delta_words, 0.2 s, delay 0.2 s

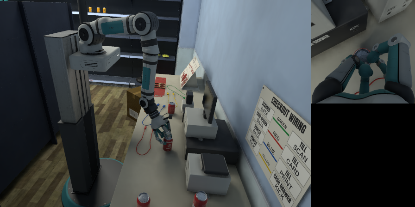R 110 680 865, 53 77 -35, -84 52 -14, 38, tips 0 25 108, 25 -8 108, 20 25 148, 16 -18 79, -32 -12 149. Base. Camera 760, 2 46 89, 100 -5 0

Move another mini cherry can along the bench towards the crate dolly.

R left 5 up 22 near 9 tipaway 0 close 15t500507482i500500500m491491496r496501514l511507496
